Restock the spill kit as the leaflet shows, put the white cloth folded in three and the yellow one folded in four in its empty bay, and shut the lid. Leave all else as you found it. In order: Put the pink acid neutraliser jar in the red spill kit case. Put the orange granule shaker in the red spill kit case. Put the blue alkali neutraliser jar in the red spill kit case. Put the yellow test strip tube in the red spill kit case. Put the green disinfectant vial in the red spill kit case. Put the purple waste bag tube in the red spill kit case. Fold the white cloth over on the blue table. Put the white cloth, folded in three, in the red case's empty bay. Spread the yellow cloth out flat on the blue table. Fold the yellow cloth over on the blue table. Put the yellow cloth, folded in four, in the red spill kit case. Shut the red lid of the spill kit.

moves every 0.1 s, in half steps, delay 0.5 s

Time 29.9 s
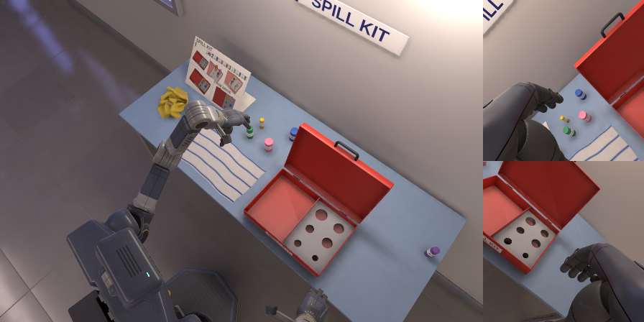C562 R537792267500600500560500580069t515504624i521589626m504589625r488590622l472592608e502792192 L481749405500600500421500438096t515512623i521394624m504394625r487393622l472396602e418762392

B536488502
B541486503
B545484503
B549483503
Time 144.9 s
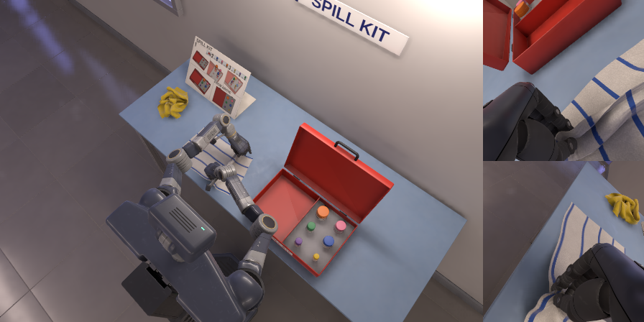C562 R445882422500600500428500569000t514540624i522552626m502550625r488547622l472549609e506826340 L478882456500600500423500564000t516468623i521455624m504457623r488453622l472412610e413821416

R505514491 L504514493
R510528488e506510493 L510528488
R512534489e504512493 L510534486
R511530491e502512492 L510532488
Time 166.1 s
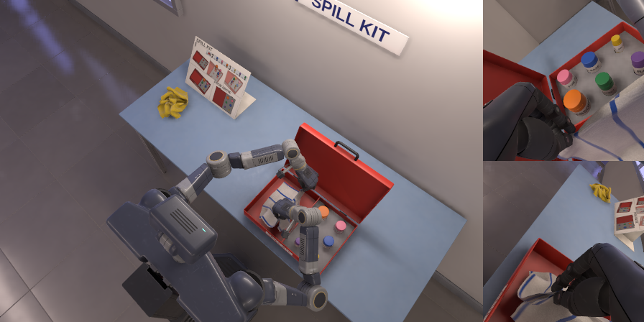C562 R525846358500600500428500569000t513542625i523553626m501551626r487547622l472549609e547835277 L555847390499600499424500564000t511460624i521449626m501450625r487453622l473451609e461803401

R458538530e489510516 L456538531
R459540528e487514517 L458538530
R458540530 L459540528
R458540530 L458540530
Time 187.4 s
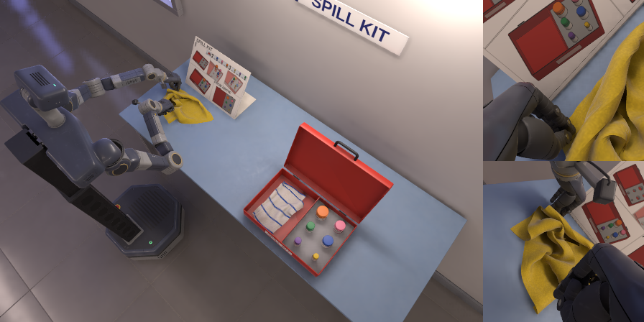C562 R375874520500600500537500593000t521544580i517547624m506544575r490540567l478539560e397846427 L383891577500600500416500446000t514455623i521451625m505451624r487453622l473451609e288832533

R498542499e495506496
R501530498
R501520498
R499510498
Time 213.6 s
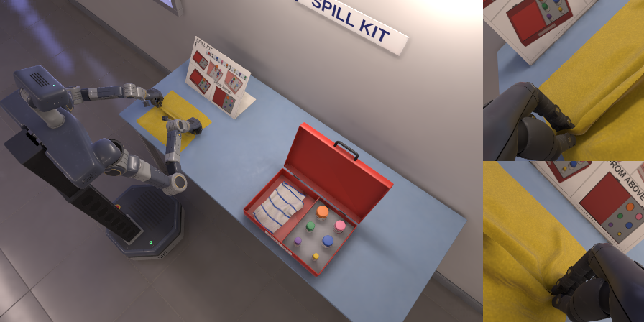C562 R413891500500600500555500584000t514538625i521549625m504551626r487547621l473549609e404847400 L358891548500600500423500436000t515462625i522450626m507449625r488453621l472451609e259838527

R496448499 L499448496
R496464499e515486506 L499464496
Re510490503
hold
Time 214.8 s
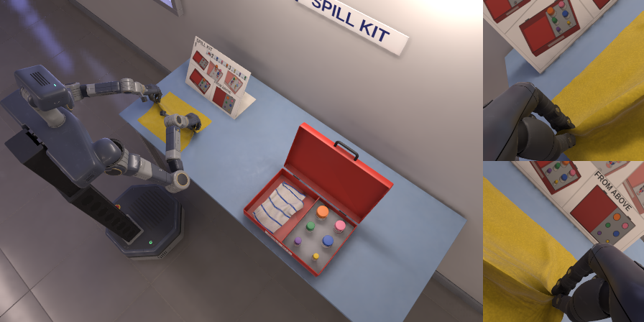C562 R413880500500600500555500583000t514538625i521549625m508552626r487547621l473549609e408843401 L359880547500600500424500436000t515462625i522450626m507449625r488453621l472451609e259835529

R515426515 L520426518500502500500
R518432518 L521434521
R523442523500502500500e524456534 L524444526
R525454528 L527452529500502500500
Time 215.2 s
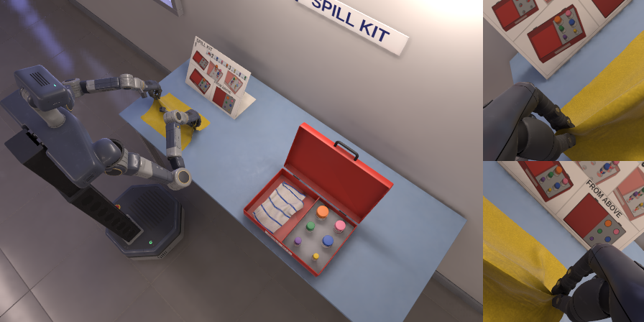C562 R414872502500600500556500583000t514538625i521549625m508552626r487547621l473549609e411840404 L361872550500600500424500436000t515462625i522450626m507449625r488453621l472451609e262830534

R527462529 L527462530
R527470529 L527468530e532470513
R529474529 L529472531e532472511
R529476529 L529476531e533476509
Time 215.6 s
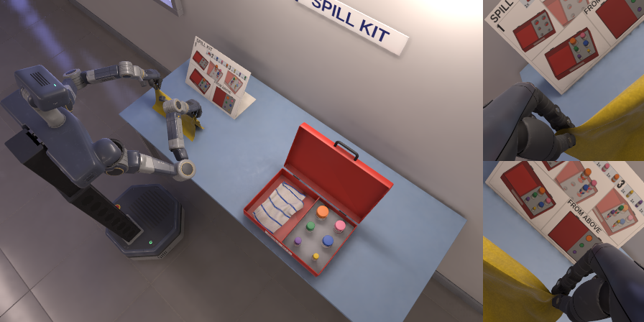C562 R418855506500600500556500583000t514538625i521549625m508552626r487547621l473549609e417832411 L365856554500600500423500437000t515462625i522450626m507449625r488453621l472451609e268821540

R527476530 L527478529
R522478525 L524478524
R511488512 L513488512
R499504496 L497504497
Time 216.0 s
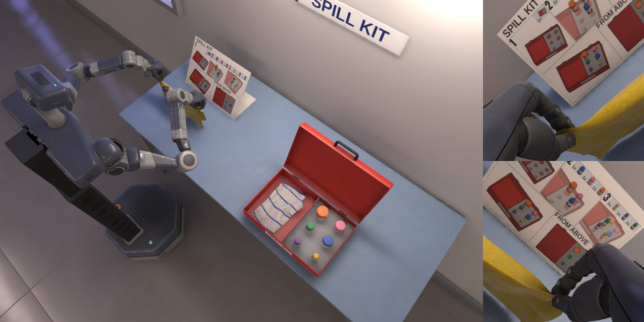C562 R424847513500600500557500582000t514538625i521549625m508552626r487547621l473549609e420824418 L372847561500600500422499437000t515462625i522450626m507449625r488453621l472451609e274814543

R486528484 L484528483
R476544474 L476546474
R473550470e492534471 L473550471
R472550467 L471548469
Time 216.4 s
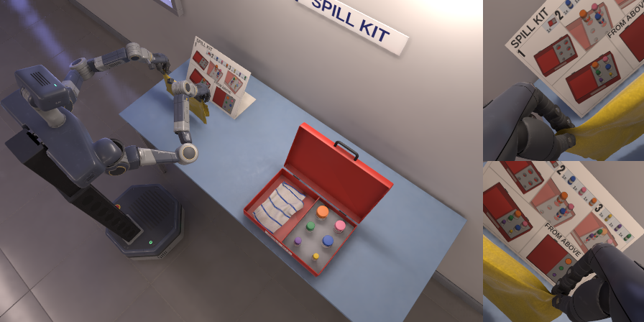C562 R430842519500600500557500582000t514538625i521549625m508552626r487547621l473549609e421818424 L378842568500600500422500437000t515462625i522450626m507449625r488453621l472451609e281810545

R467548464 L467546464e466530486
R463544460 L463544460e463528483
R462542458 L462542458e464532479
R462542458 L461542456e465534478
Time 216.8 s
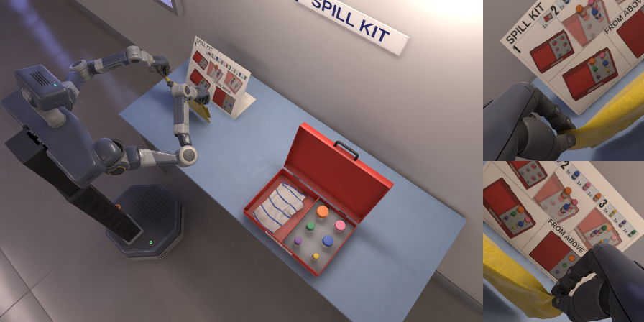C562 R428847517500600500557500582000t514538625i521549625m508552626r487547621l473549609e420823421 L376847565500600500422500437000t515462625i522450626m507449625r488453621l472451609e278814544

R462542458 L460542457e463532475
R462542458 L461542460e464532473
R462544458 L461544460e465532469
R462544458 L462544458e466530467
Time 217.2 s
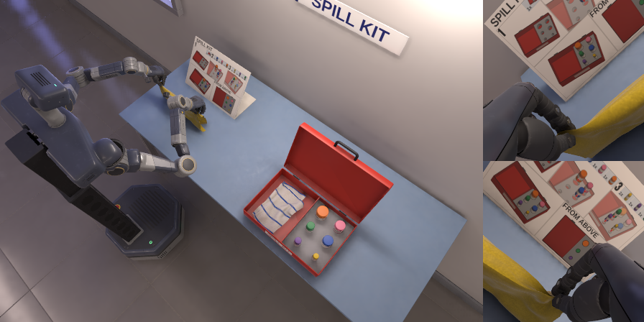C562 R421858509500600500557500582000t514538625i521549625m508552626r487547621l473549609e417831413 L369858558500600500422500437000t515462625i522450626m507449625r488453621l472451609e270821540

R462542458 L462542458e464528465
R463542456 L460542457e464526465
R462542458 L462542458e463524462
R462542458 L462542458e463520460
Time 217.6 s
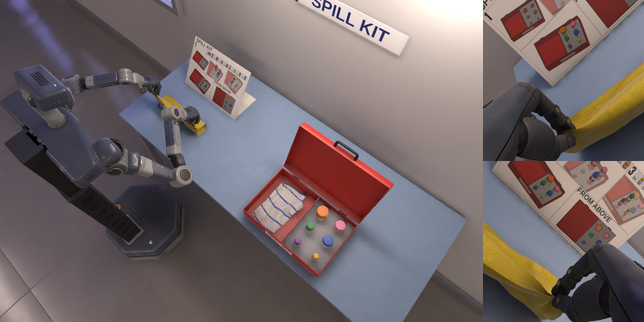C562 R413868500500600501557499582000t514538625i521549625m508552626r487547621l473549609e412840404 L360868549500600500422500437000t515462625i522450626m507449625r488453621l472451609e261829534

R462542458 L462542458e463516460
R467536464 L467536464e470512467
R483518481 L483518481e486504484
R495504495
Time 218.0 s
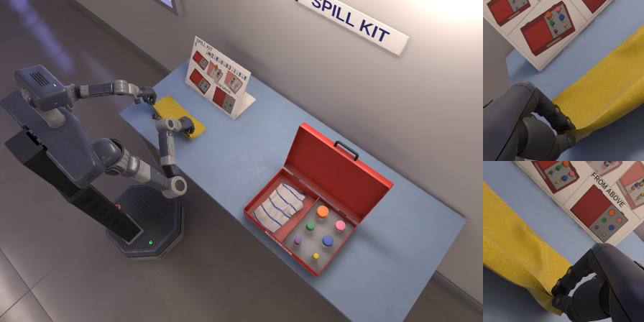C562 R404878491500600500557499582000t514538625i521549625m508552626r487547621l473549609e403847394 L352877540500600500422500437000t515462625i522450626m507449625r488453621l472451609e252835526

hold
hold
hold
hold
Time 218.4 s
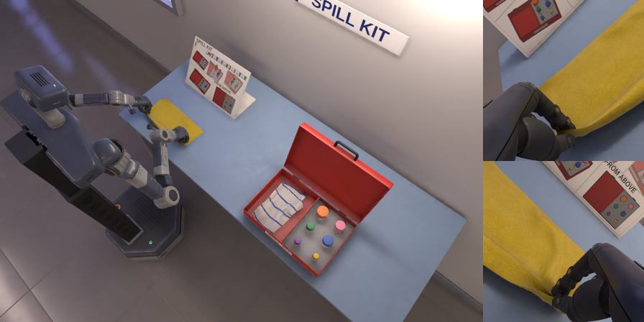C562 R396886483500600501557499582000t514538625i521549625m508552626r487547621l473549609e395851384 L344886531500600500422500437000t515462625i522450626m507449625r488453621l472451609e244839517

R499498498
R499498498
L498498499
hold
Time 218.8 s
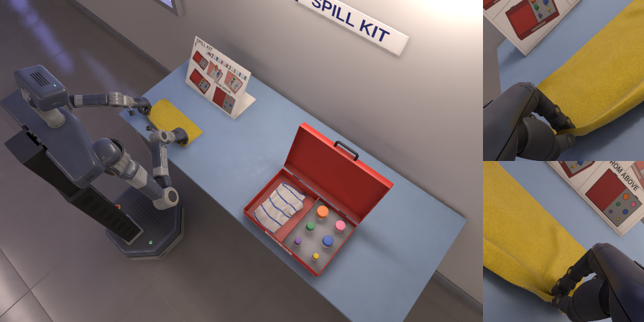C562 R396887482500600500557500582000t514538625i521549625m508552626r487547621l473549609e395851384 L344887531500600500422500437000t515462625i522450626m507449625r488453621l472451609e244839517

hold
hold
Rt505530486i498486494m497491495r500504501l499504501 Lt504470486i497515493m498506496r499496501l499496501
Rt502509496i500503499m497503498r500511501l498512501 Lt501491495i499499498m497494499r499489501l499490501
Rt501490499i499516501m498513499r500522502l499518501 Lt499510499i498484500m498487500r499477502l500480500
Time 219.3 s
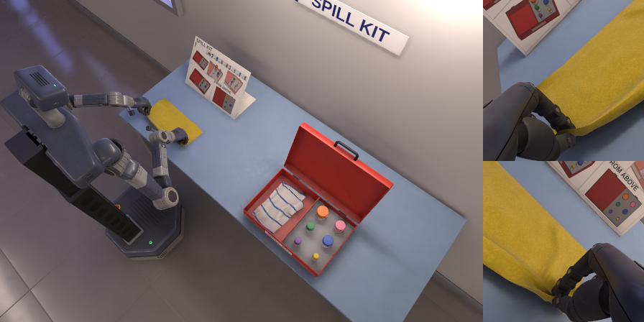C562 R396887482500600500557500582000t514538625i521549625m508552626r487547621l473549609e395851384 L343887531500600500422500437000t515462625i522450626m507449625r488453621l472451609e244839517

Rt501484500i496521500m498516499r500516500l501517500 Lt500516500i496481500m498485500r500482501
Rt501481501i498518499m499514499r501508499l501510499 Lt501518502i498482500m499486501r501490499l501491499
Rt500491501i499508500m499506500r500504499l501506499 Lt500508501i499492500m499493500r501497498l501495499
Rt500498500 Li500498500m500498500
Rt500501500 Li500501500r500499500
Ri500499500
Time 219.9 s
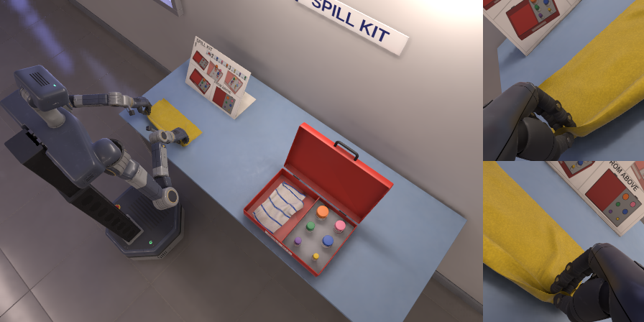C562 R396887482500600500557500582001t514540623i523554625m505557625r487559623l471560610e395851384 L343887531500600500422500437001t515460623i523446625m505443625r487441623l471441610e244839517

hold
hold
R492482485 L487480488
R484462475t500496500i500505500m500504500r500505500l500504500 L477460479t500504500i500496500m500496500r500496500l500495500
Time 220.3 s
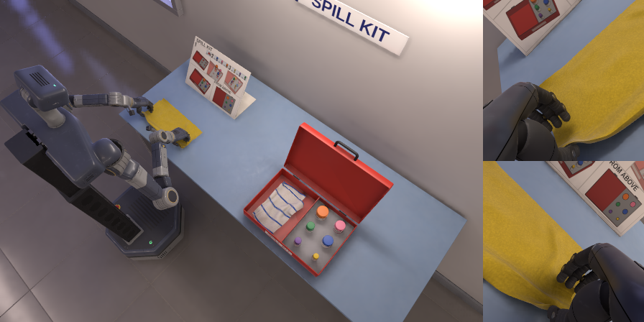C562 R396887482500600500557500582032t515523624i521570625m504570625r487569622l472572609e395851384 L343887531500600500422500437032t515476624i521430625m504430625r488431621l472429609e244839517

R485442481500498500500t500487500i500513500m500513500r500512500l500513500 L485438481500502500500t500512500i500487500m500487500r500488500l500488500
R488432492500494500500t500486500i500514500m500514500r500512500l500513500 L501428490500508500500t500514500i500486500m500486500r500488500l500486500
R485450508500484500500r500510500l500509500 L524450496500520500500r500490500
R479476521500472500500 L542482497500532500500
R476494526500466500500 L549498497500536500500
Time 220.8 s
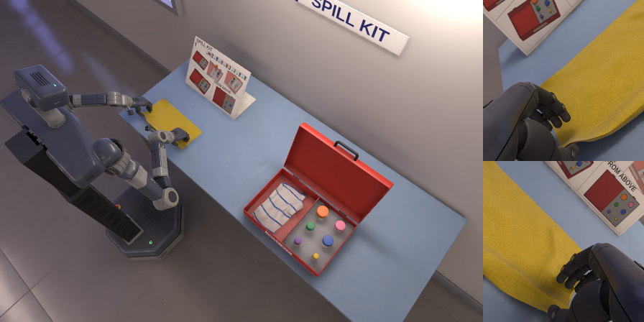C562 R394883480500600500557500582032t515523624i521570626m504571625r487571622l472573609e395850382 L341883529500600500422500437033t515477624i521430625m504430625r487429622l472428609e241838517

R474500526500466500500e530482519 L547502497500536500500
R474502524500466500500 L545502494500536500500
R474502524500466500500 L545502494501536498500e537468538
R474502524500466500500 L545502494501536498500e540468536
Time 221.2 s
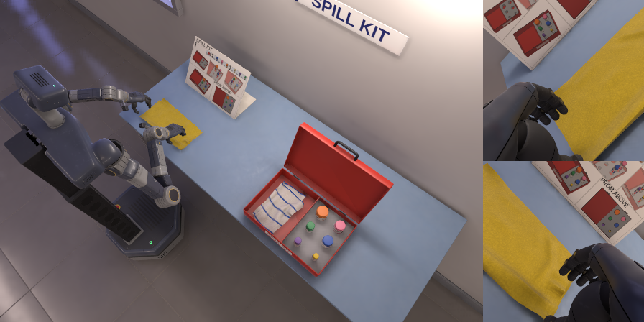C562 R391873480500600500550499587058t515510624i521584626m504584625r487584622l472586609e397850385 L344872528500600500416500446059t515490624i521416625m504416625r487417622l472414609e243835521

R474502524502466501500 L545502496500536500500
R474502524502466501500 L547502497500536500500
R474502524500466500500 L547500495501536498500
R474502524500466500500 L545502494501538498500
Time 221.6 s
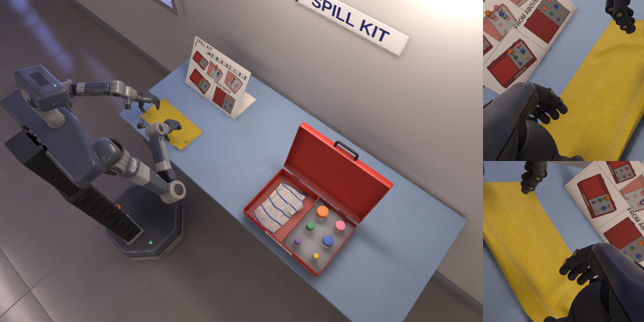C562 R386873486500600500525500597060t515509624i521584626m504584625r487585622l472587610e404846390 L355873527500600500404500472060t515491624i521416625m504416625r487415622l472414609e251829530

R474502524502466501500 L545502496500538500500
R474502524502466501500 L545502496500536500500
R474504524500466500500 L545502494501536498500
R474502524500466500500 L545502494501536498500
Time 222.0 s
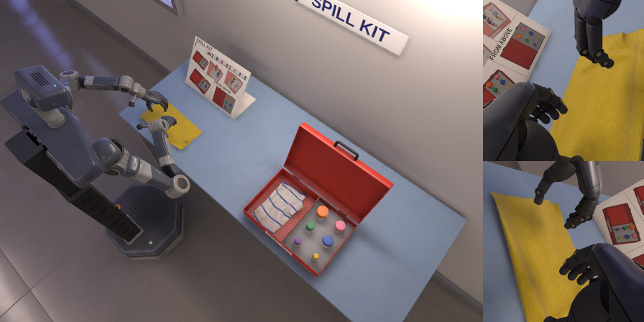C562 R380873492500600500498500600060t515509624i521584626m504584625r487585622l472587610e409842395 L365874526499600500400499500060t515491624i521416625m504416625r487415622l472414609e261823538

R474502524500466500500e515476542 L545502496500536500500
R474502524500466500500e513476543 L545502496500536500500
R475502522499470502500e505482541 L543502496501534498500
R484500512501482502500 L526500495501522498500
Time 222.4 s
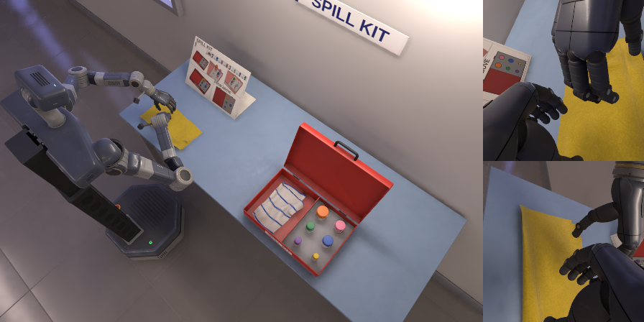C562 R375874498500600500472500596060t515509624i521584626m504584625r487585622l472587610e413838402 L376874526500600500404500528060t515491624i521416625m504416625r487415622l472414609e273820541

hold
hold
hold
R498500499
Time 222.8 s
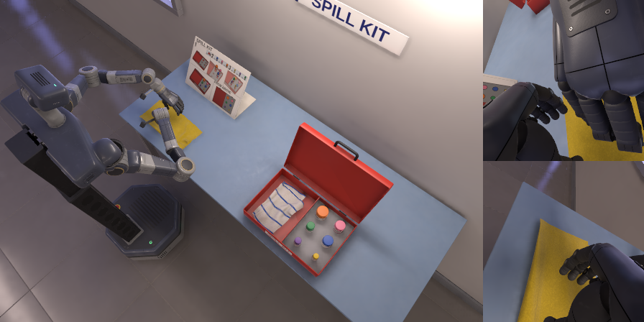C562 R369875504500600500448501585060t515509624i521584626m504584625r487585622l472587610e416833412 L386875525500600500415500553060t515491624i521416625m504416625r487415622l472414609e287819541

hold
L500500500
L500500500
L498500499
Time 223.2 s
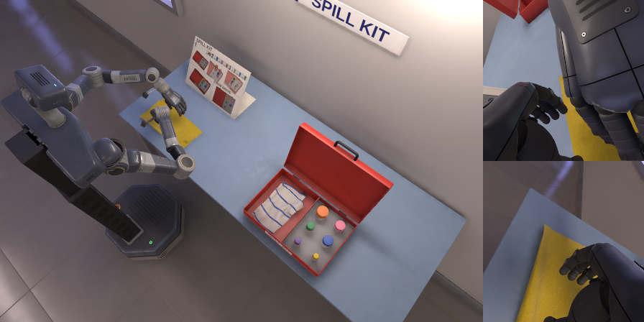C562 R368875505500600500443500582060t515509624i521584626m504584625r487585622l472587610e416832414 L389875524500600500419500559060t515491624i521416625m504416625r487415622l472414609e292819540

hold
hold
hold
R497522497501498498500 L496522499500498500500
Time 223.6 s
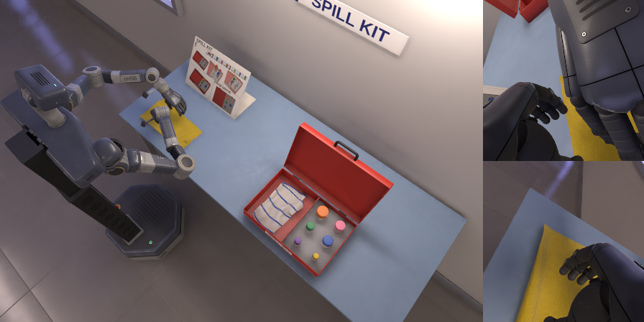C562 R368875505499600500444500583060t515509624i521584626m504584625r487585622l472587610e416832414 L389875525500600500419500559060t515491624i521416625m504416625r487415622l472414609e292819540

R495544496501496498500 L492544500500496500500
R493550496500496500500 L492550500e498520491
R495548496 L494546500500498500500
R497540497500498500500 L496538499
R499530498 L499528498500498500500
R499522498 L499520498
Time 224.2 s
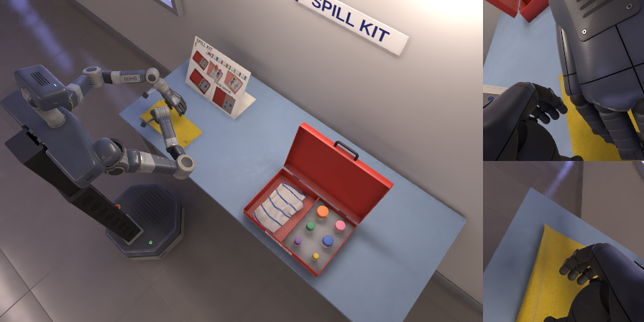C562 R368877505500600500443500582060t515509624i521584626m504584625r487585622l472587610e416833414 L389877525500600500419500558060t515491624i521416625m504416625r487415622l472414609e292821539

R501514498 L499514498
R500506500 L498506499
hold
L498504499
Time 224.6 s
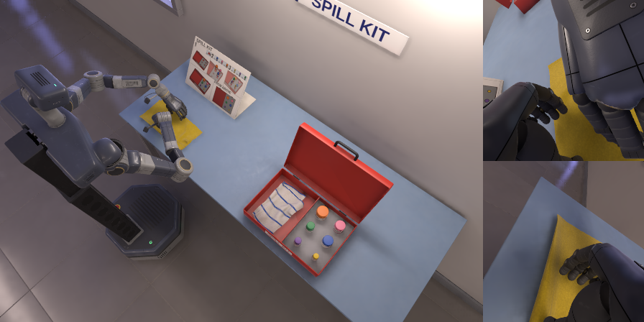C562 R367888505500600500441500581060t515509624i521584626m504584625r487585622l472587610e413837413 L387888525500600500418500557060t515491624i521416625m504416625r487415622l472414609e291825537

hold
hold
Lm500499501
Rt500506501i500496500m500496501r500496500l500497500 Lt500495500i500504500m500504501r500504500l500505500
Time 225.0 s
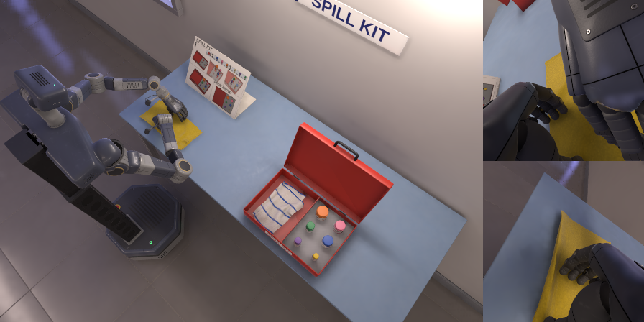C562 R367891505500600500441500581060t515509624i521584625m504584625r487585622l472587610e412838413 L387891525501600500417501556060t515491624i521416625m504416625r487415622l472414609e292827536

Rt500507500i500495500m500495500r500495500l500496500 Lt500494500i500505500r500505500l500506500
Rt500506500m500495500r500495500 Li500505500m500505500r500505500l500506500
Ri500495500m500495500r500495500l500497500 L498504499501500502500t500495500i500505500m500505500r500505500l500506500
R499504498t500504500i500495500m500495500r500495500l500496500 Lt500496500i500505500m500505500r500505500l500506500
Rt500504500i500495500m500495500r500494500 Lt500496500i500505500m500505500r500505500l500506500
Rt500504500i500495500m500495500r500494500l500496500 Lt500496500i500505500m500505500r500505500l500506500
Rt500505500i500495500m500495500r500494500l500496500 Lt500496500i500505500m500504500r500505500l500506500
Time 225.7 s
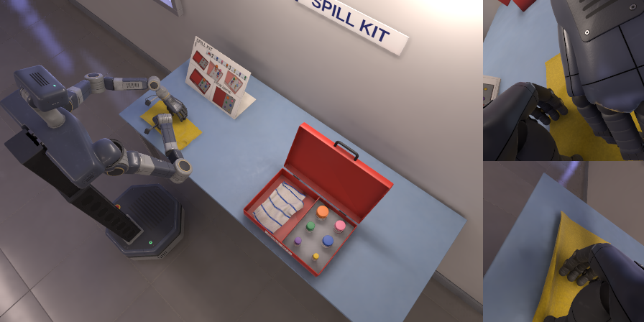C562 R367891505500600500441500581055t515511625i521581625m504582625r487582622l472584610e412838413 L387891525501600500417501556055t515488624i521419625m504418625r487419622l472418609e292827536

Ri500495500m500495500r500494500 Lt500495500i500505500m500504500r500505500l500505500
Rt500505500i500495500m500495500r500494500l500496500 Lt500495500i500505500m500504501r500506500l500505500
Rt500505500i500494500m500495500r500494500l500496500 Lt499495500i500505500m500504501r500506500l500505500
Rt500505500i500494500m500495500r500494500l500496500 Lt499495500i500505500m500504500r500506500l500505500
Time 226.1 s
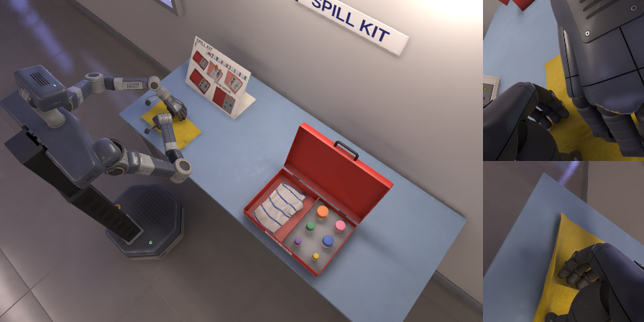C562 R367891505500600500441500581046t515515624i521577626m504576625r487575622l472579610e412838413 L387891525500600500417500556046t515484624i521424625m504423625r487425622l472426609e292827536

Rt500505500i500494500m500495500r500494499l500495500 Lt499494500i500505500m500505500r500506500l501505500
Rt500505500i500494500m500495500r500494499l500495500 Lt499494500i500505500m500505500r500506500l501505500
Rt500506500i500494500m500495500r500494500l501494500 Lt499494500i500505500r500506500l500505500
Rt500506500i500494500m500495500r500495500l501494500 Lt499494499i500505500m500504500r500506500l500504500
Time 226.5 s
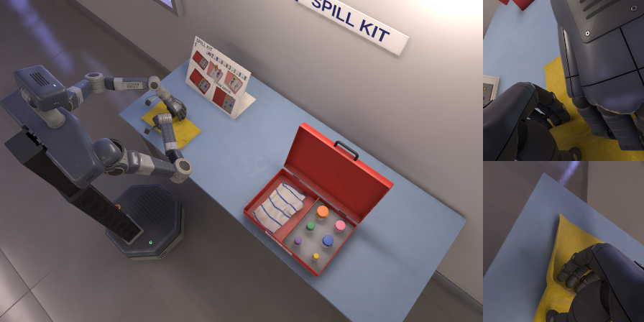C562 R367891505500600500441500581037t515518624i521571626m504570625r487568622l472575610e412838413 L387891525500600500417500556036t516480625i521430625m504429625r487431622l472432609e292826536

Rt500506500i501493500m500495500r500495500l500494500 Lt498493500i500506500m500504501r500506500l500504500
Rt500507500i501493500m500495500r500494500l500494500 Li500506500m500504501r500506500l500505500
Rt501507500i500493500m500495500r500495500l500494500 Lt499495500i500506500m500505500r500506500l500505500
Rt501507500i500492499m500495500r501494500l500494500 Lt499493500i500507500m500505500r500506499l500505500
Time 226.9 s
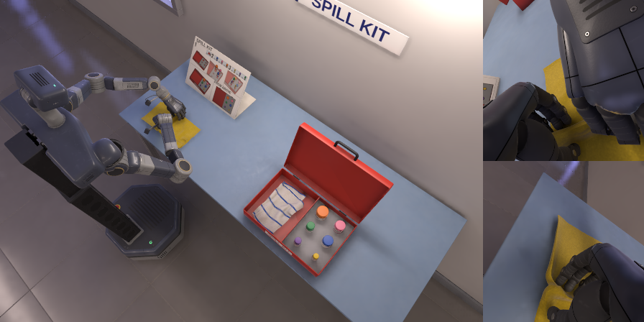C562 R367891505500600500441500581025t515523625i520564626m504563625r487559621l472568610e412838413 L387891525500600500417500556024t517474625i521436626m504435625r487440622l473440609e292826536

Rt501507500i500492499m500495500r501494499l500494500 L498506501t499492499i500507499m500505500r500505499l500505500
Rt501508499i500492498m500494500l500494500 Lt499491499i500503499m500505500
Rt501504499m500494500l500494499 Lt499496499m500506500
Rt501506498i500497499m500498499 Lm500506500
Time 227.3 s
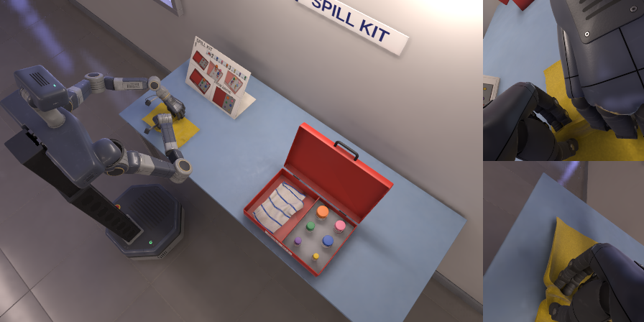C562 R367890505500600501441500581014t514528625i521558626m504558625r487554622l472561610e412838413 L387891525500600500417500556014t516469625i521441626m504440625r487446622l472445609e292826536

Rt502520494i499490496m501496497 Lt499490497i500505498m500502499
Rt504533487i498484493m501493495 Lt501475491i499512495m501504497
Rt506540480i497479490m501490494 Lt503464483i498518492m501507495
Lt504461480i498520491m501509495
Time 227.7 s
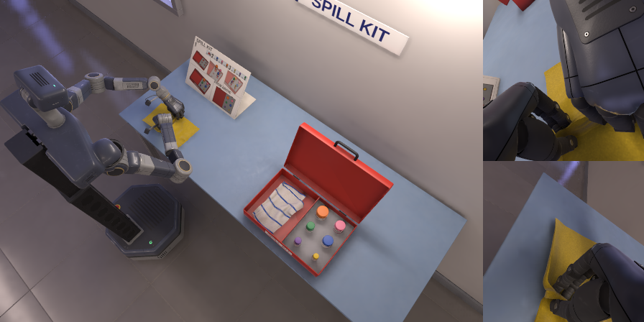C562 R367890505500600500441500581004t514532626i521552626m504552626r487549622l472553610e412838413 L387891525500600500417500556004t516464625i521446626m504445626r487453621l472451609e292826536

hold
Li494518491
Li496520490
hold
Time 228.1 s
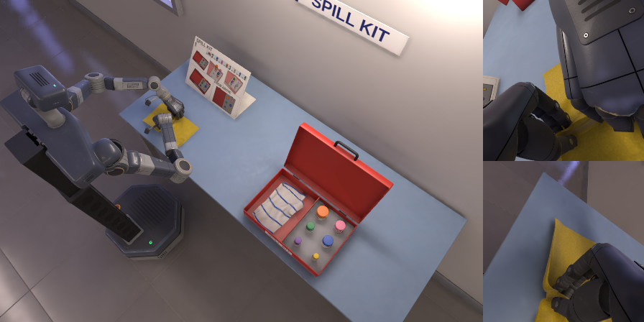C562 R367891505500600501441500581000t514536625i521551626m504551625r487549622l472550609e412838413 L387891525500600500417500556001t516463625i521447625m504448625r487453621l472451609e292826536

hold
hold
hold
hold
